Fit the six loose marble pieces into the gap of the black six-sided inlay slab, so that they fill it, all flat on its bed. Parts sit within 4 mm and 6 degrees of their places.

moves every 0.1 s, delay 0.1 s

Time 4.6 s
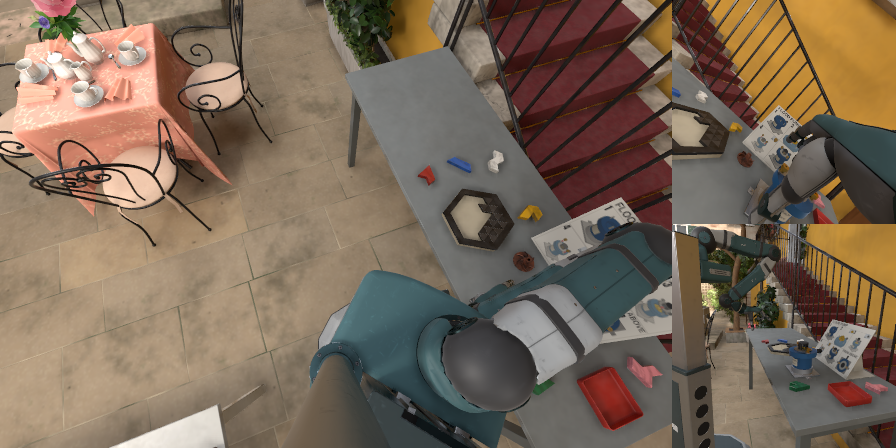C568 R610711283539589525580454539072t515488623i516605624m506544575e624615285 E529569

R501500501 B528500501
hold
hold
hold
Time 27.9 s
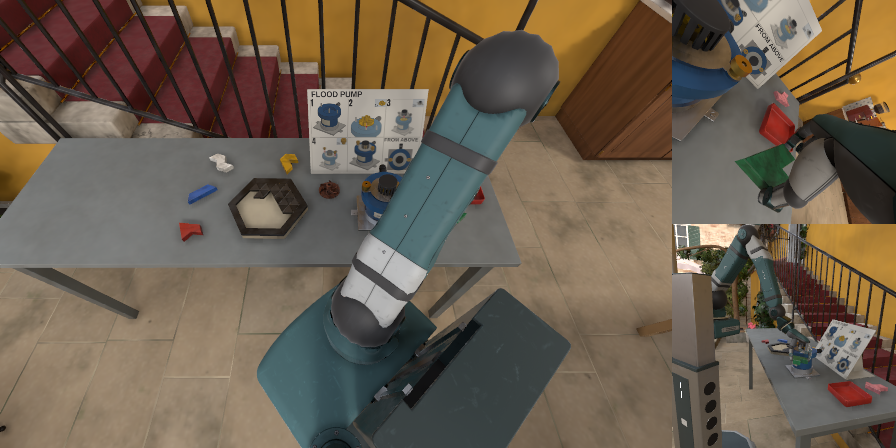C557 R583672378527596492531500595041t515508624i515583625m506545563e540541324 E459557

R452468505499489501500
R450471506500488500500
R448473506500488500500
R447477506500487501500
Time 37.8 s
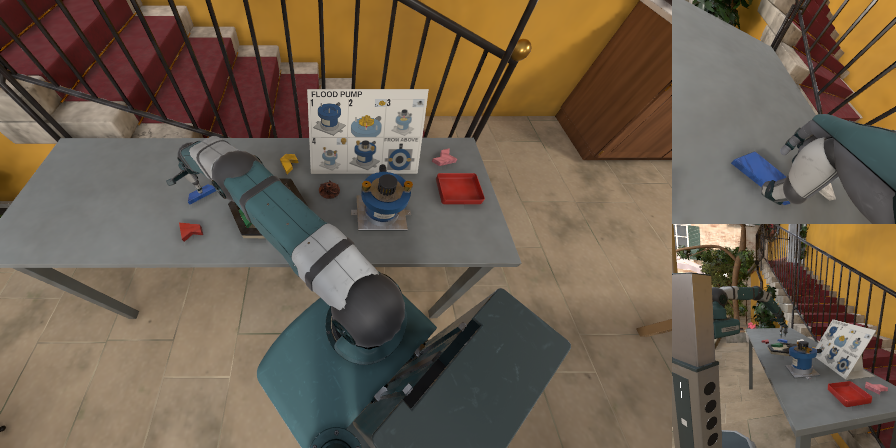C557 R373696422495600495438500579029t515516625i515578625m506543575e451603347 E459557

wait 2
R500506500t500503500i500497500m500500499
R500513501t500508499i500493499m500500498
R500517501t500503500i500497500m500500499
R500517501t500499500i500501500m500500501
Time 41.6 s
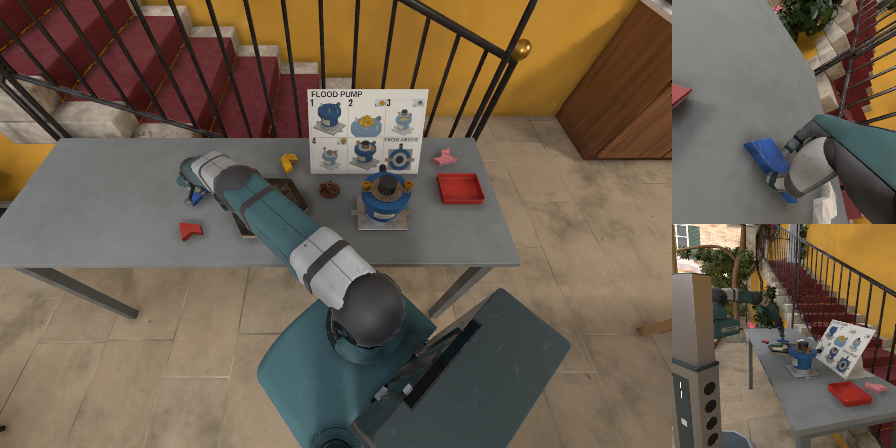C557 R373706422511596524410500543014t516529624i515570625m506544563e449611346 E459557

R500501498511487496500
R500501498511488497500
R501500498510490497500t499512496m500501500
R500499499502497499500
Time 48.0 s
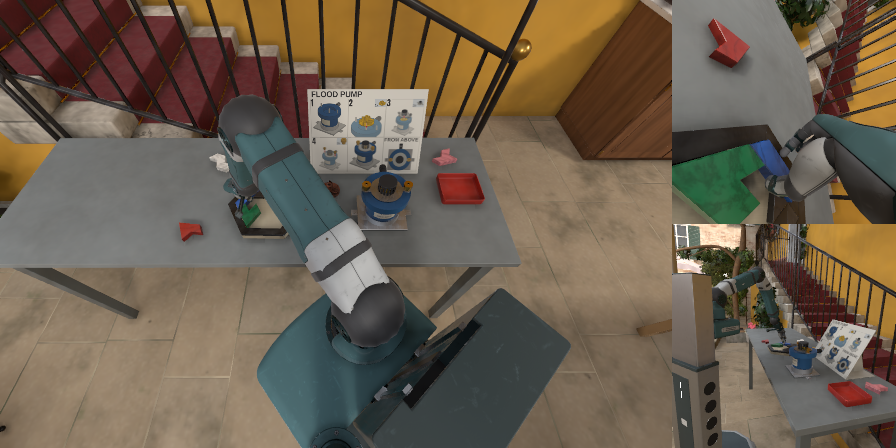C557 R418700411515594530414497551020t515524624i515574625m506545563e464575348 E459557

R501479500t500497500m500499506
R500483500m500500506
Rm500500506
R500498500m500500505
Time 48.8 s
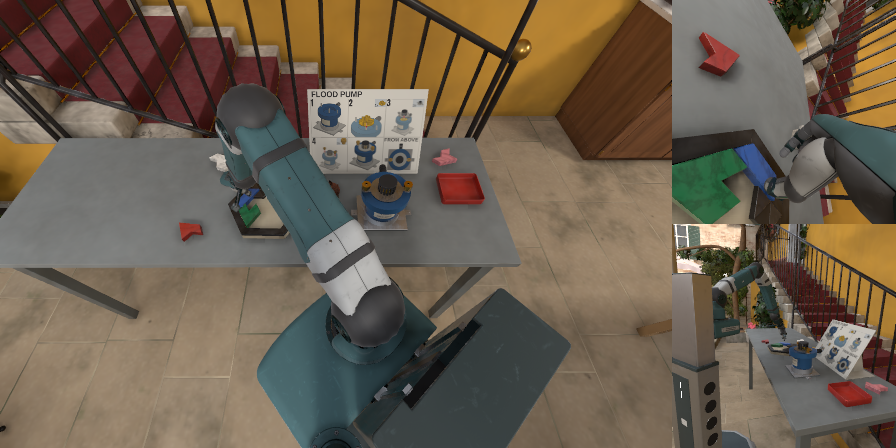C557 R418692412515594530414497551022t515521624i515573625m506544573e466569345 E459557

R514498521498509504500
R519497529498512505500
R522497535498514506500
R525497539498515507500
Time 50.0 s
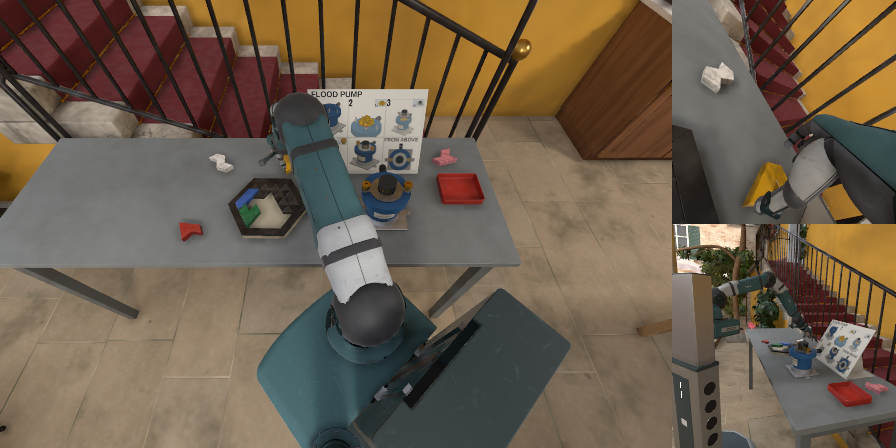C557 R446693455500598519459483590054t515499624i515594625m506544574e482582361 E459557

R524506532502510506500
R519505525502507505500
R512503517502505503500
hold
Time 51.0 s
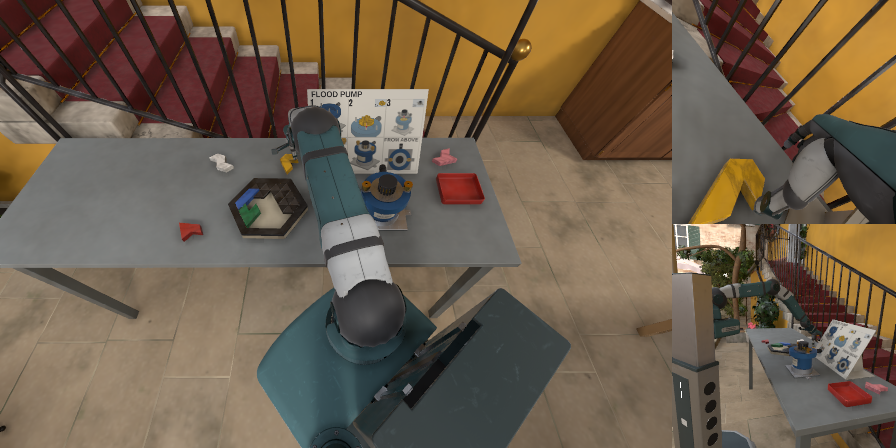C557 R456695469494597522474478594054t515499624i515594625m506544574e488593366 E459557

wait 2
R500508500
R501517500
R501522500
R500521501
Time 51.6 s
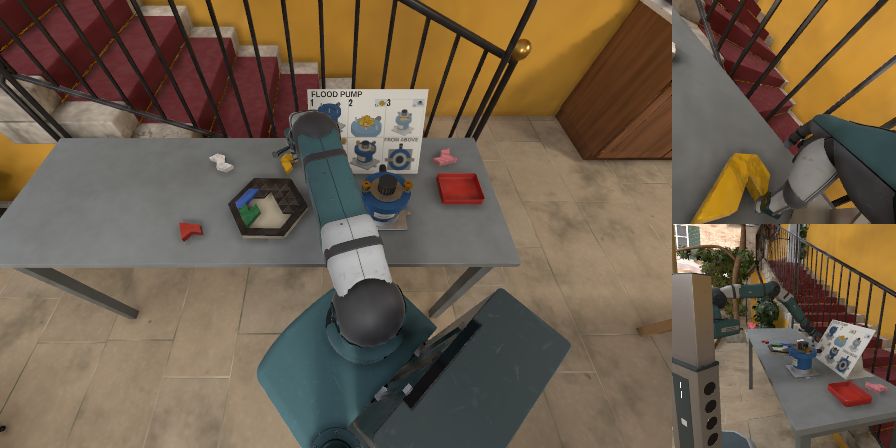C557 R456700469494597521474478594054t515499624i515594625m506544574e488596367 E459557

R500514508
R499507516
R496503520
R493501521
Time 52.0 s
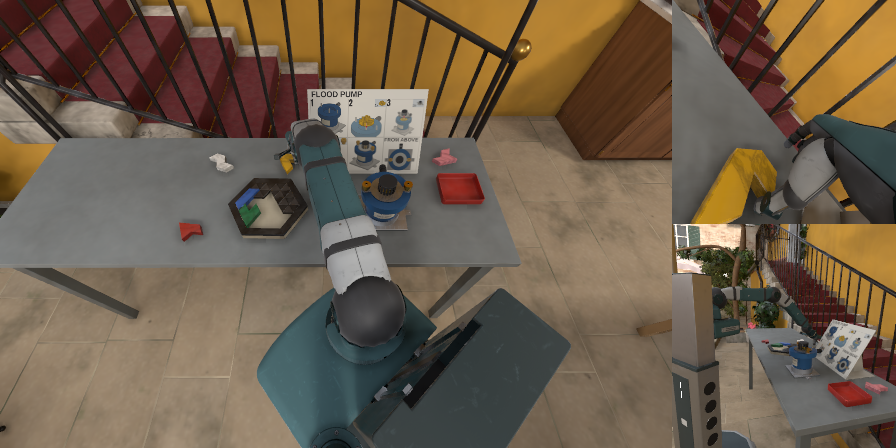C557 R456705473494598521474478594055t515499624i515594625m506544574e488605368 E459557

R490500521
R489499518
R491494511501499500500t501502501
R494489505
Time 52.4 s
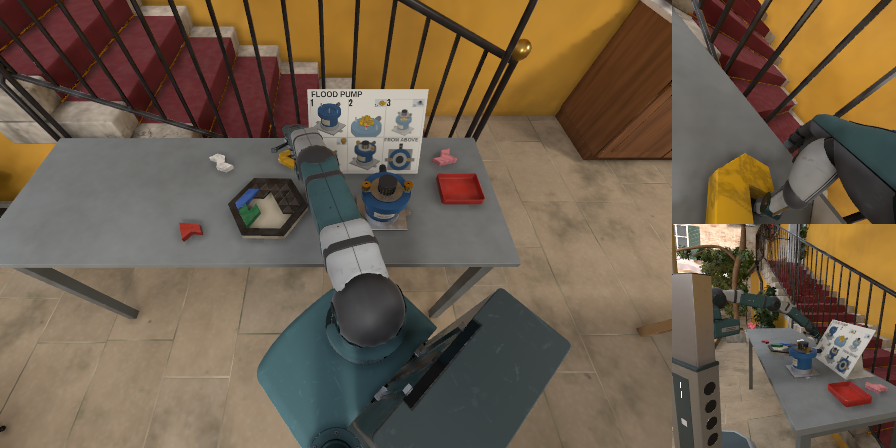C557 R452705481494598521474478594055t514499624i515594625m506544574e487619368 E459557

R497482502
R499480501500501501500t501502500
R500485498498504504500t500501500
R500493495495507507500t500499500
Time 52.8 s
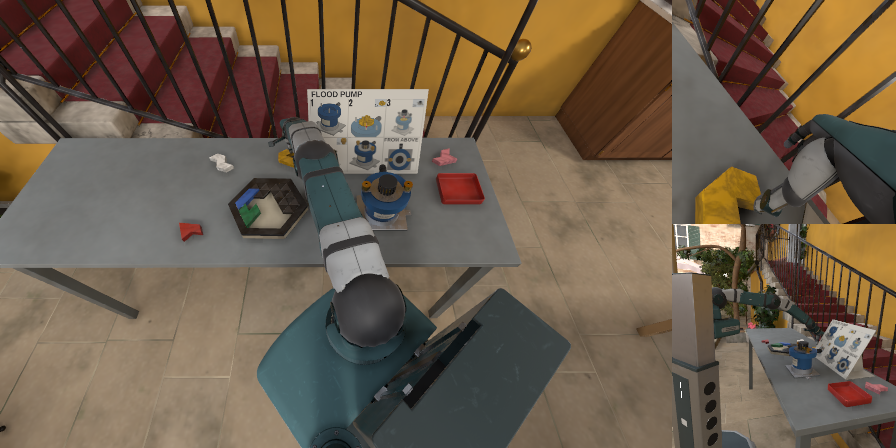C557 R450698482493597522475477594053t516501625i515594625m506544574e487615368 E459557

R500497494494510510500
R500497493494511511500
R501497492494512512500
R501497492495513513500
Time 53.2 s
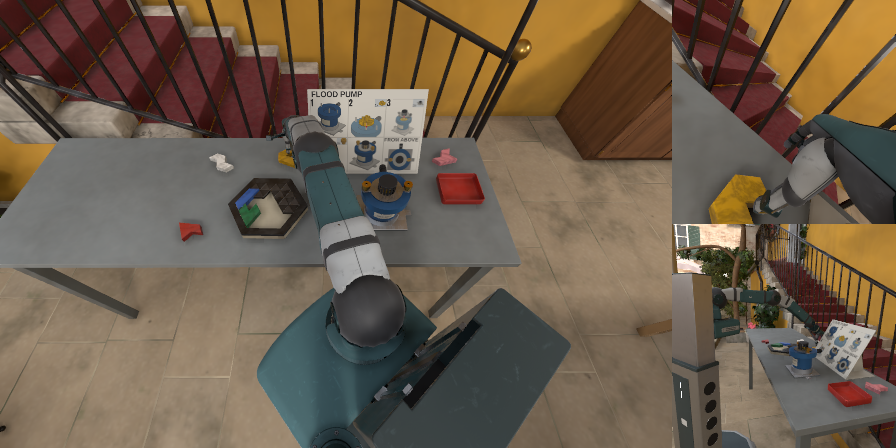C557 R450696479482597516491483598054t515499625i515594625m506544574e487609368 E459557

R500499492495513513500
R500500491496512513500
R500500491497512513500
R501500491498512513500
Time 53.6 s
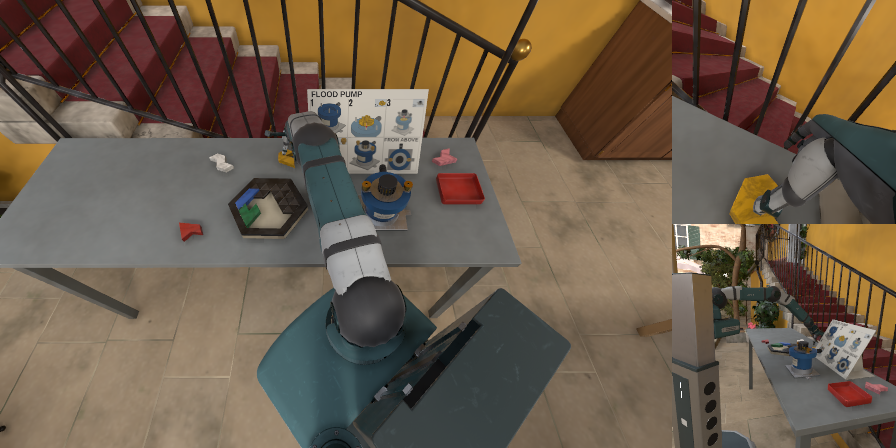C557 R450696475466593515512489599054t515499625i515594625m506544574e487604368 E459557

R500501491498512514500
R500502491498512514500
R500502491499511514500
R500503491500510513500
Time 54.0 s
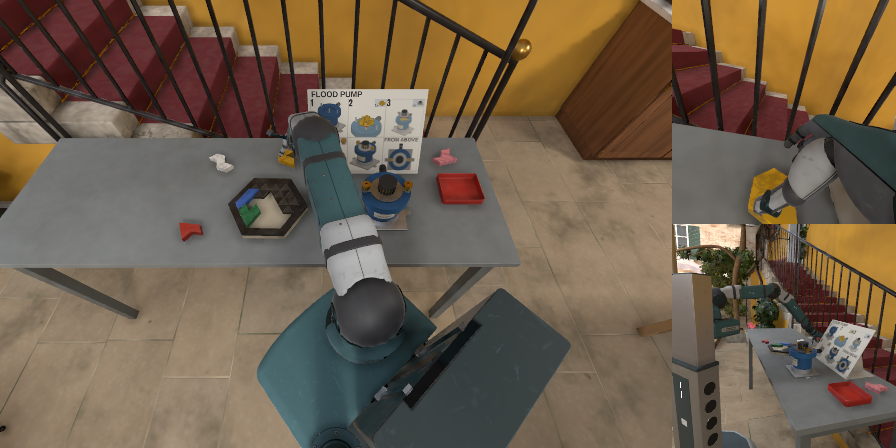C557 R449696472451585520531496595054t515499625i515594625m506544574e487599367 E459557

R500503492501508510500
R500502495501505508500
R500501497500503504500
hold
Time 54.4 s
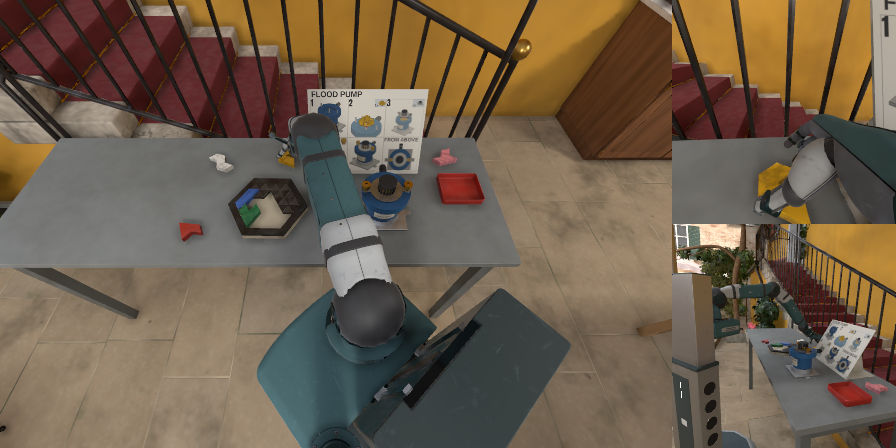C557 R449696469442577526541500591054t515499625i515594625m506544574e487597367 E459557

hold
hold
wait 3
R502506498501501501500i501498500
R504512496501502502500t500505501i501493501m500500499
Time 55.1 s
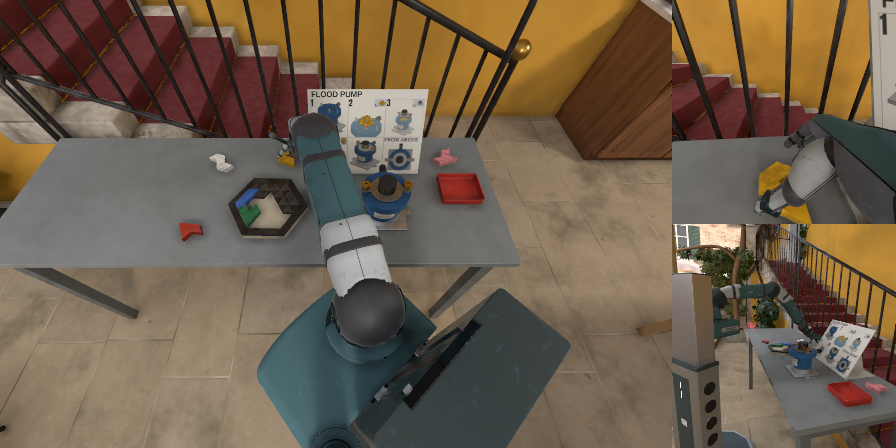C557 R449697469442577526541500591054t515499625i515594625m506544574e487597367 E459557

R504516496501502502500t500501500i500498500m499500500
R502517498t500505500i500494500m500500499
R501517499t500497500i499500500m500500501
R500515500t500504500i500495500m500500499
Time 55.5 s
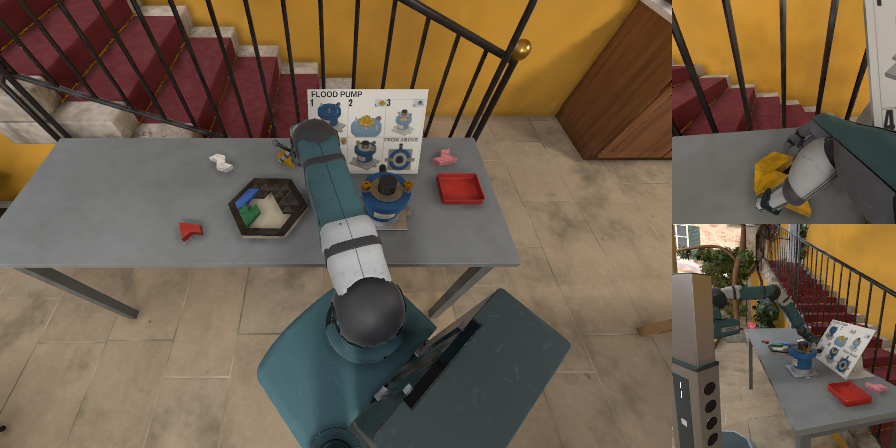C557 R450703468441575528543500590048t515503625i515588626m506544574e487601368 E459557

R500509500t500499499i500504500m500500501
hold
Ri500505499
Rt500504500i500497500
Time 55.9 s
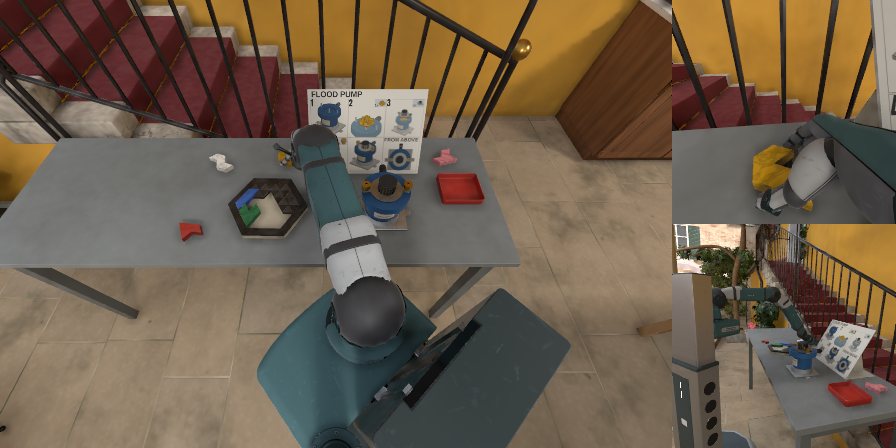C557 R450706468441575528543500590050t516502624i515591626m506544574e487604368 E459557

Rt500505500
Rt500505500i500494500
Rt500505500i500496500
Rt500505500i500501500
hold
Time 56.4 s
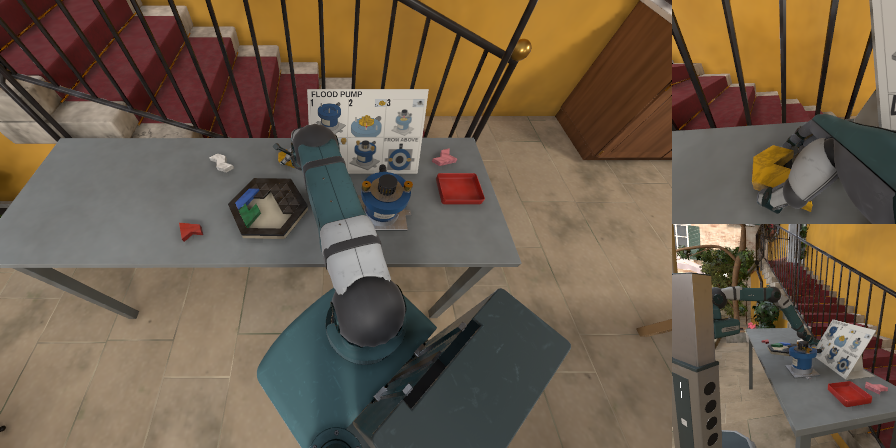C557 R450706468441575528543500590042t516508624i515586625m506544574e487604368 E459557

Ri500496500m500500499
Rt500507500i501489500m500500497
Rt500512499i501485499
Rt500513499m500500497
Rt500514499i500486499m500500497
Ri501486499m500500497
Rm500500497
Rt501514499m500500497
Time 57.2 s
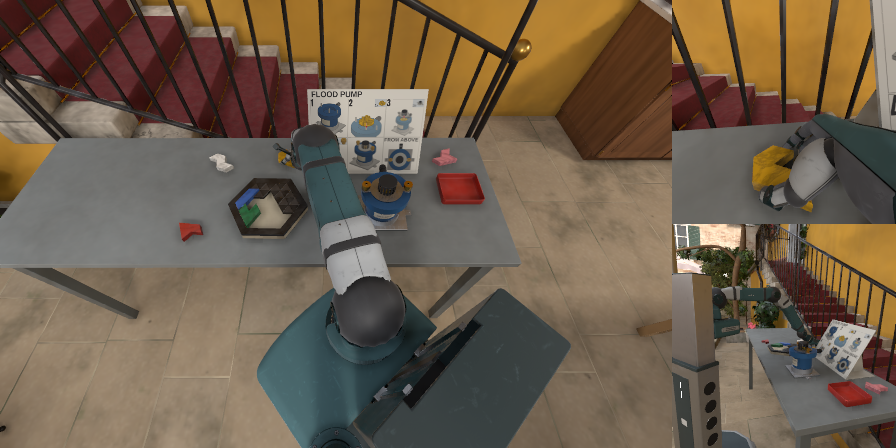C557 R450706468441575528543500590039t515510624i515585625m506544569e487604368 E459557

hold
Rm500500497
R499499501498497495500
R499499502496493490500m500500497
R498498502495491487500
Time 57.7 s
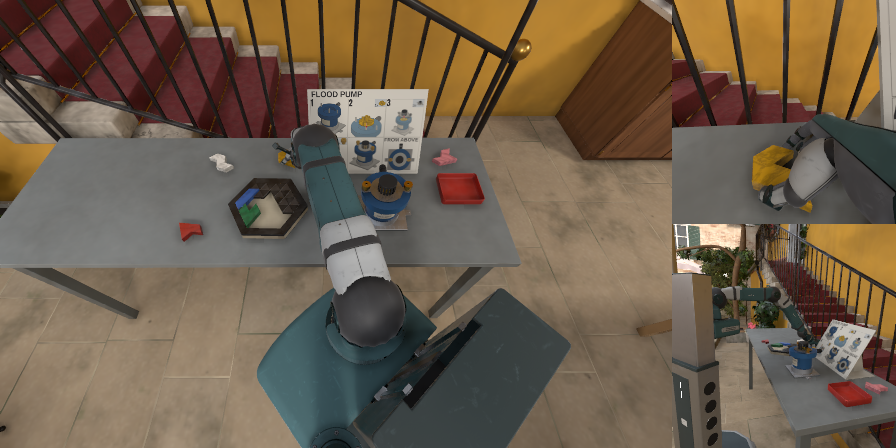C557 R450706468443579525540500591039t516510624i515585625m506544565e487604368 E459557

R498498501495489486500
R497498501496488486500m500501499
R497498502496487486500
R497499502497487487500
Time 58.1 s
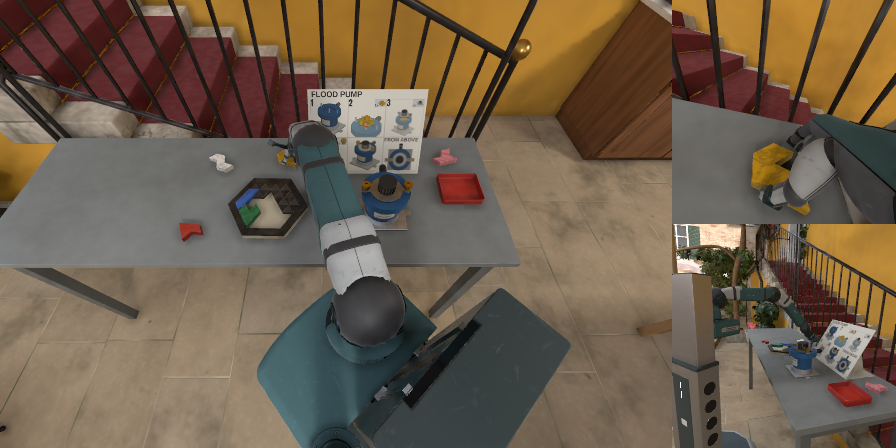C557 R449706468457589511525500597039t516510624i515585625m506544563e487604368 E459557

R497499501498486487500
R497499501499486487500
R497499501499485487500
R497499500500485488500
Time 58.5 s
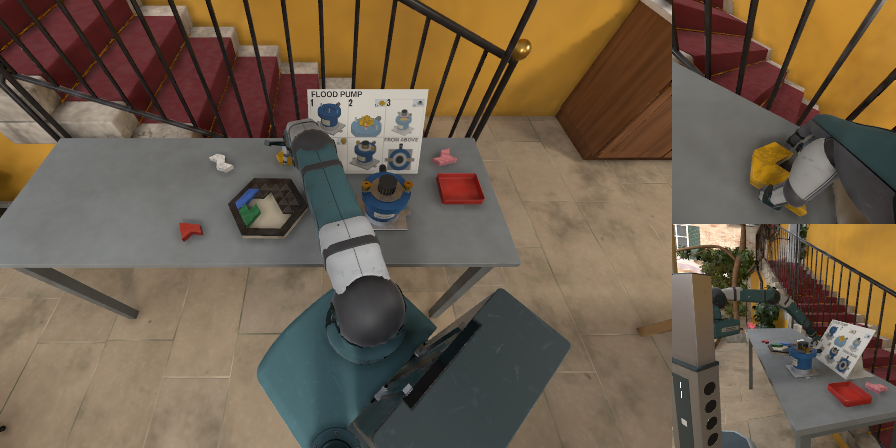C557 R449706468473596502505500600040t516510624i515585625m506545563e486607368 E459557

R497499500500485489500
R497499500501485489500
R497500500502485489500
R497500499503485489500
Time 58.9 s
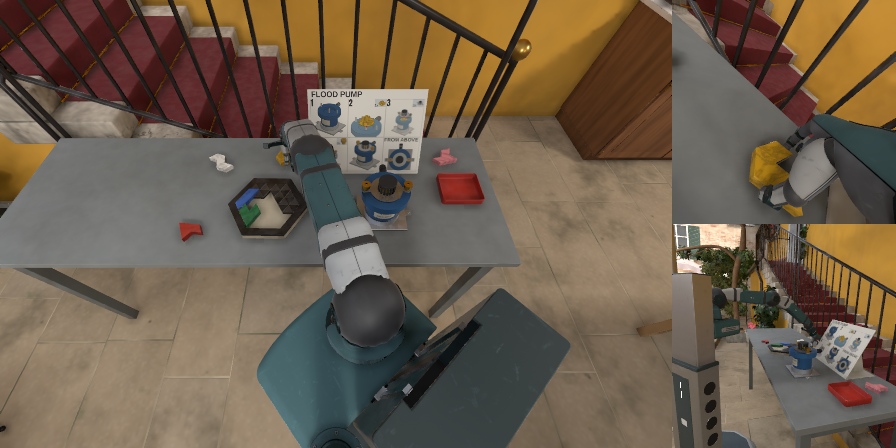C557 R448706468490599498483500599040t516510624i515585625m506545563e485611368 E459557

R497500499503484489500
R497500498503484489500
R498500498504485490500
R498500498505485490500
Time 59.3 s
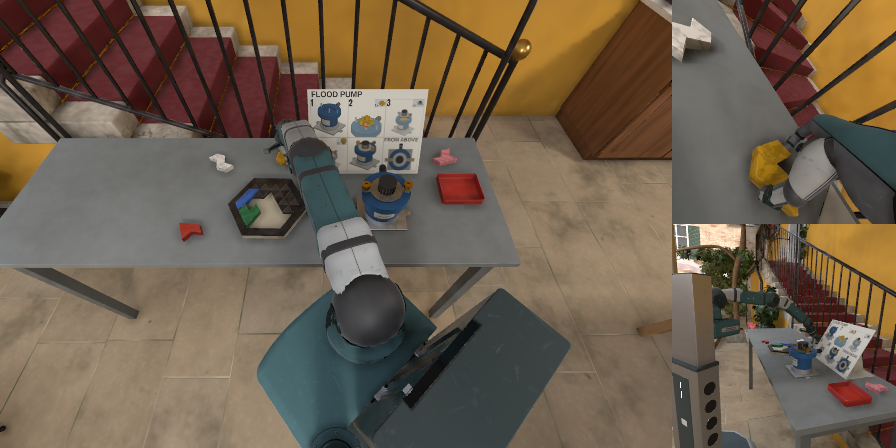C557 R448706468506600502462500592040t516510624i515585625m506545563e484612367 E459557

R498500498505485490500
R498500498506485490500
R498500498507485490500
R498500498507485490500
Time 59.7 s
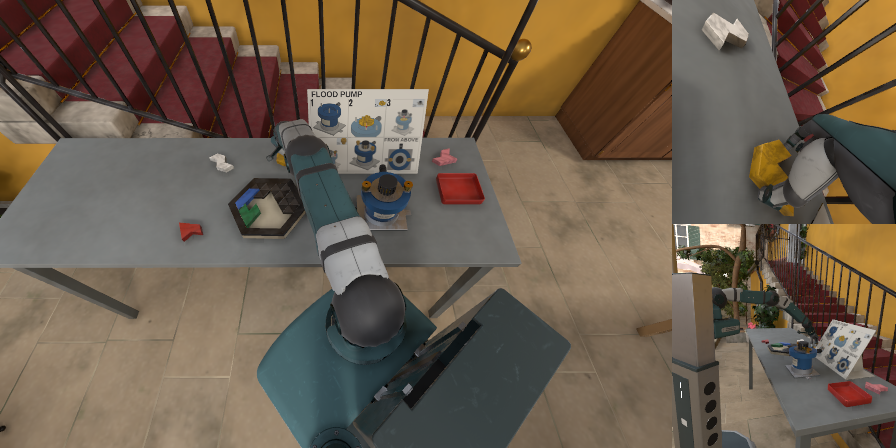C557 R448706468518597513442500582040t516510624i515585625m506545563e482610367 E459557

R498501497508486491500
R498501497509486491500
R499501496509486491500
R499501497510487491500
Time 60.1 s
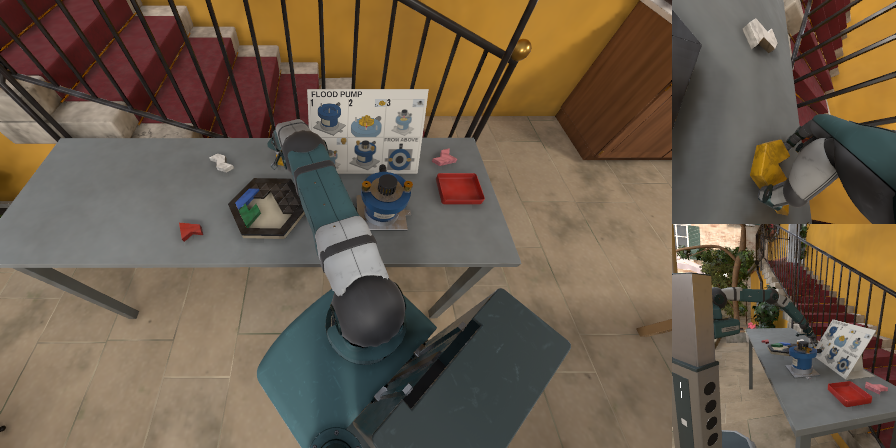C557 R447706467527592529426500568040t516510624i515585625m506545563e481607366 E459557

R500501497509490493500
R500499499502498498500
R500496501495505503500
R501494502492509506500
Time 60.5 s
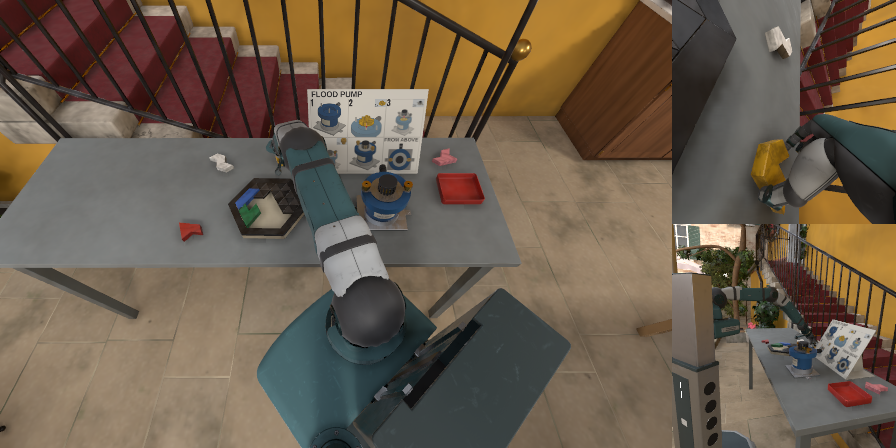C557 R447706467529588538421500561040t516510624i516584625m506545563e481604366 E459557

R501491502493510507500
R501484502495507505500
R500476501
R500473500
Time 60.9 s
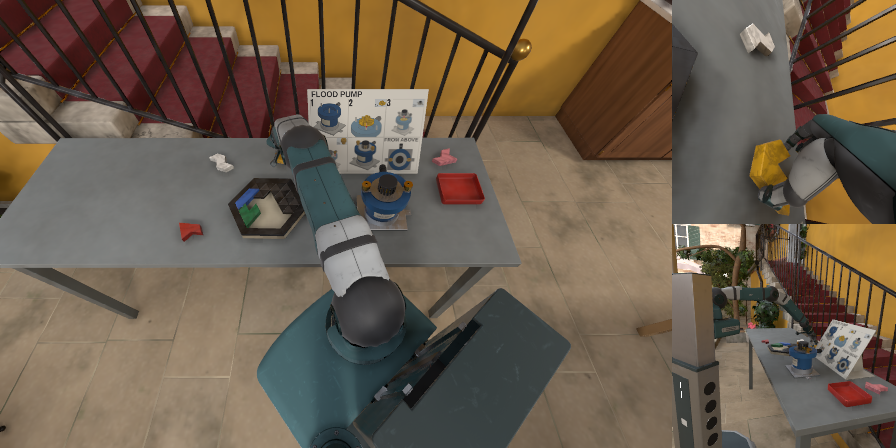C557 R447701467526593527428500569040t516510624i516584625m506545563e481604366 E459557

R500476500500500500500
R500485500
hold
hold
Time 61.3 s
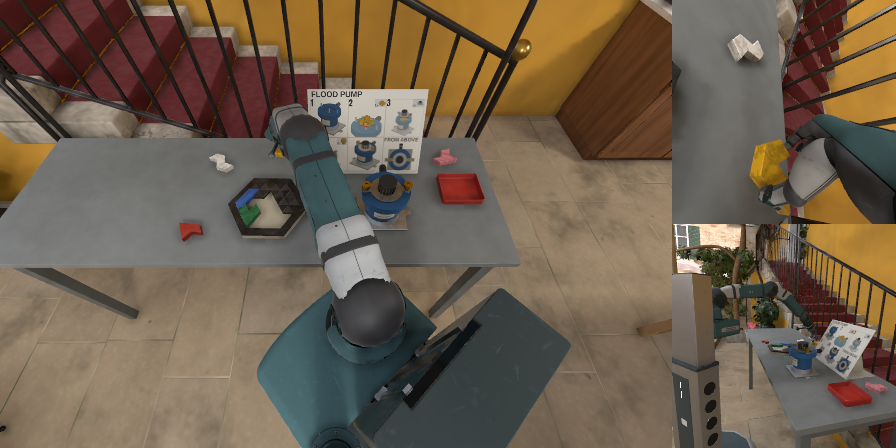C557 R447694467526593527428500569040t516510624i516584625m506545563e482596365 E459557

hold
R500498490
R500497478500499500500
R501495466500498500500
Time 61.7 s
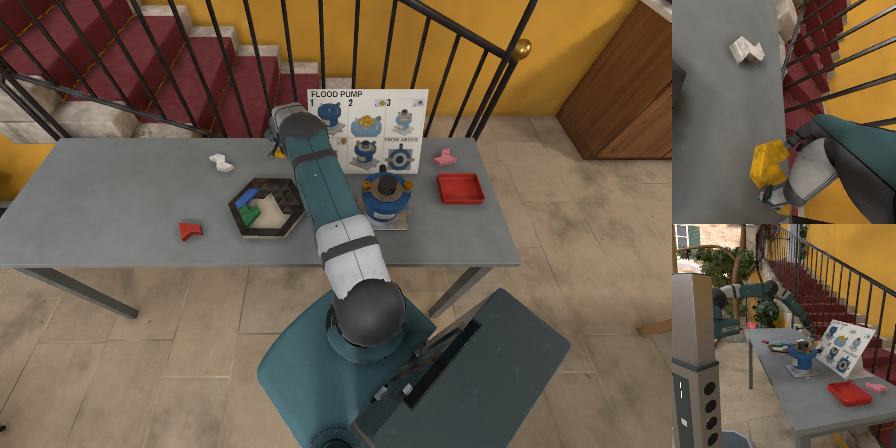C557 R447693464526593527428500569040t516510624i516584625m506545563e482595364 E459557

R501494459500497500500
R501494453500497499500
R500495450500496499500
R500495448500496499500
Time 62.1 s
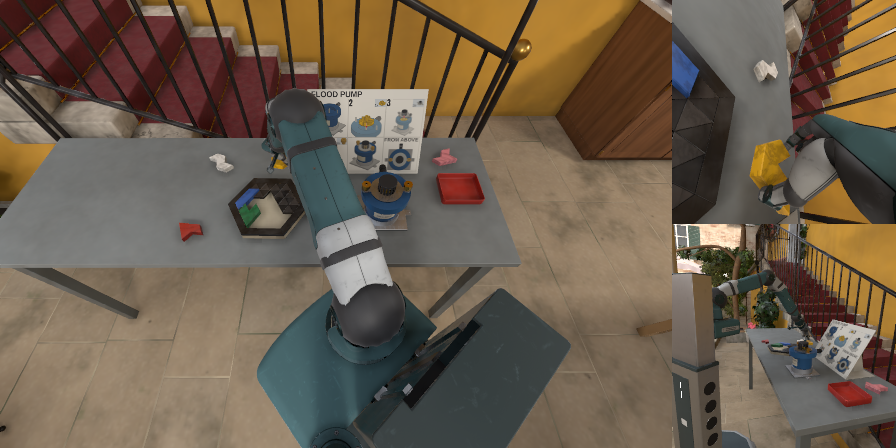C557 R447691447525592529425500566040t516510624i516584625m506545563e481580359 E459557

R500496448500496500500
R500496448499496500500
R501497448499496499500
R500498448500495499500
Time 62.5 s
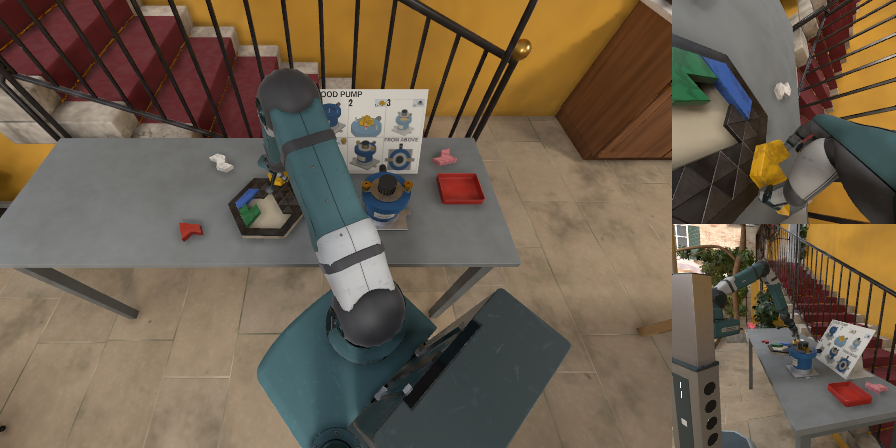C557 R447689426524592531421500562040t516510624i516584625m506545563e480567352 E459557

R500499448500495500500
R500500449500495500500
R500501449500495499500
R500503452499494499500
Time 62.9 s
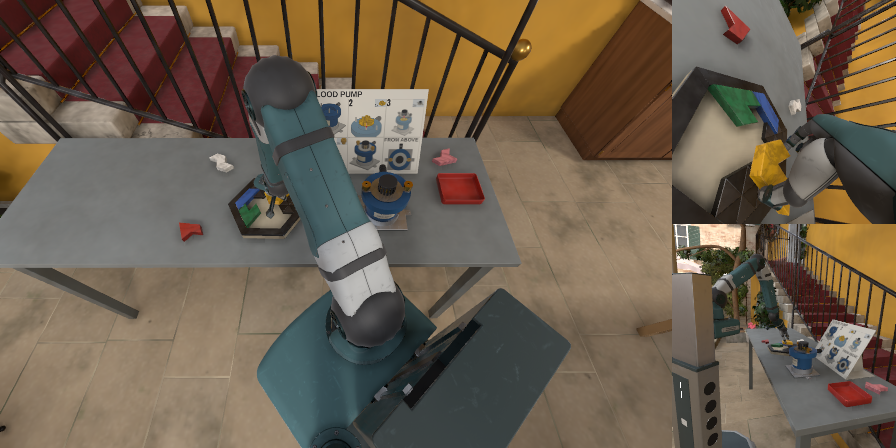C557 R447689404521592534417499555040t516510624i516584625m506545563e478559345 E459557

R500505458499495499500
R500511472500497500500
R500515486500498500500
R499512495
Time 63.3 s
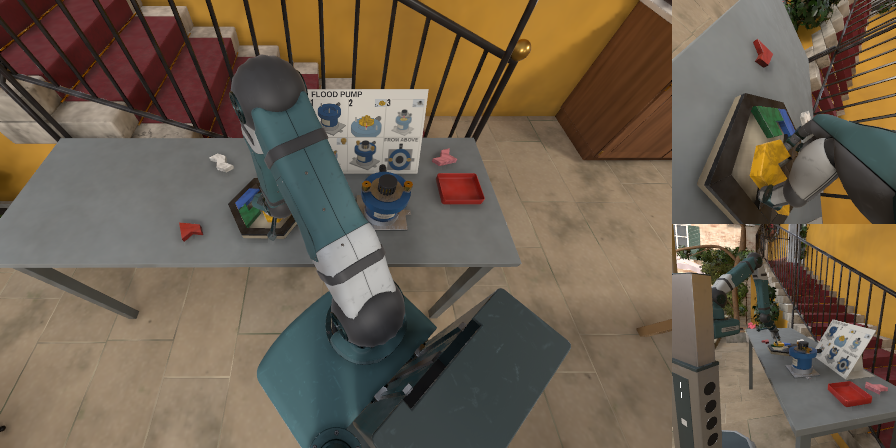C557 R447693390520592535414499550040t516510624i516584625m506545563e475557342 E459557

hold
hold
hold
hold
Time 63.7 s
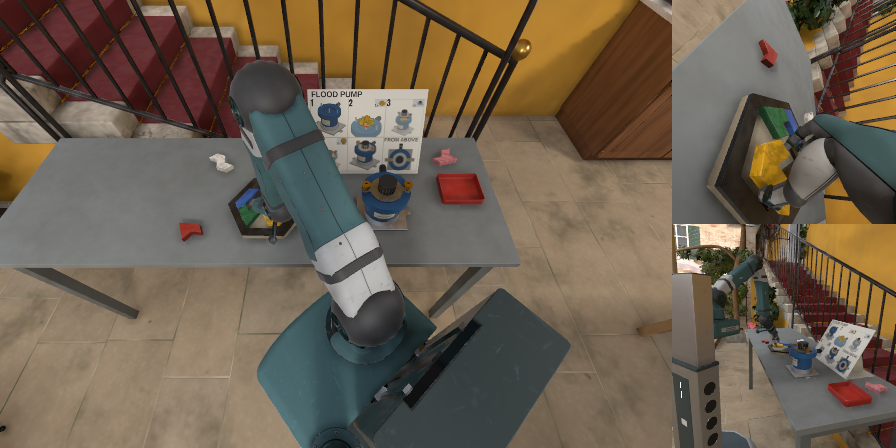C557 R447695389520592535413500550040t516510624i516584625m506545563e474559343 E459557

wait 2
R500500500
R500501501
R500502501
R500503500
R500504500
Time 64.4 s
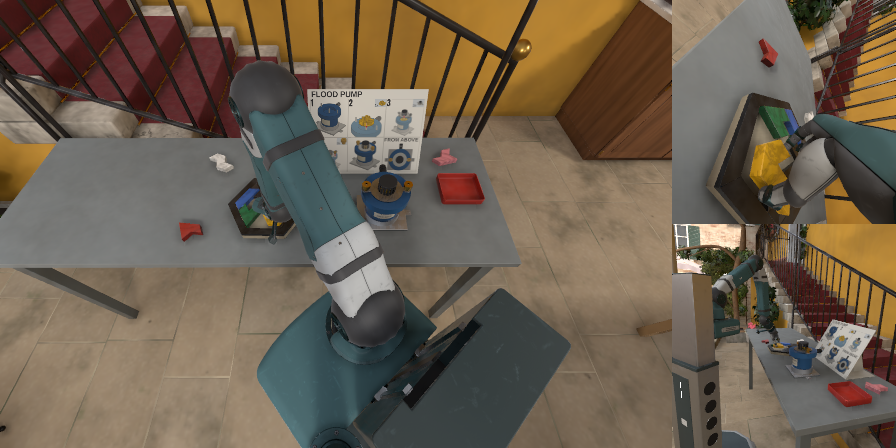C557 R447695389520592535413500550040t516510624i516584625m506545563e474560343 E459557

R500506500
R501506500
R501506500
R500506500
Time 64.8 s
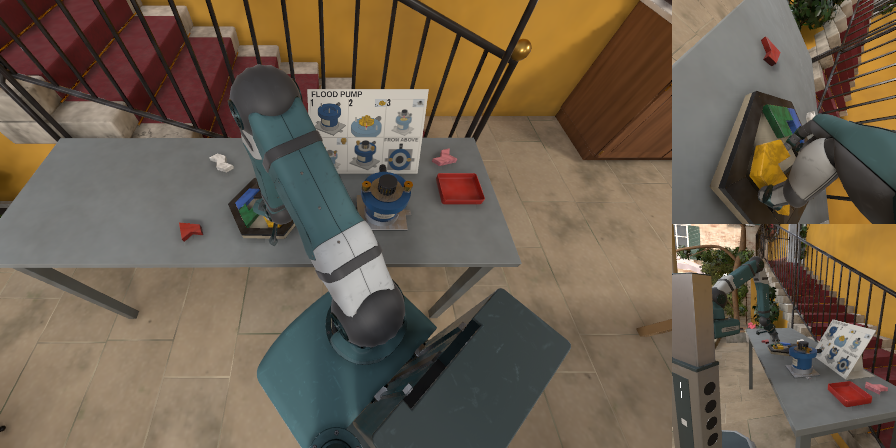C557 R447698389520592535413500550040t516510624i516584625m506545563e473562344 E459557

R500506500
hold
hold
hold
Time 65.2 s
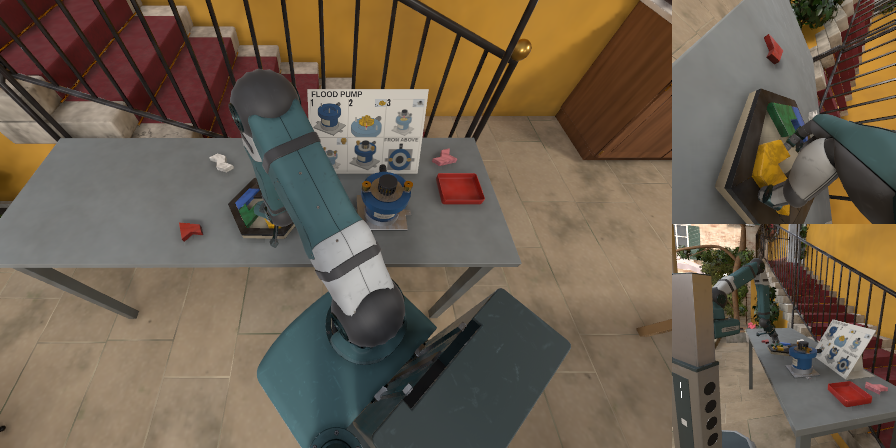C557 R447700389520592535413500550040t516510624i516584625m506545563e472564346 E459557

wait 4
R500500500t499507500i500493500
Rt500501500i500499500
Rt500498500i500502500
Rt500496500i500504500
Ri500504500
Rt500497500m500500502
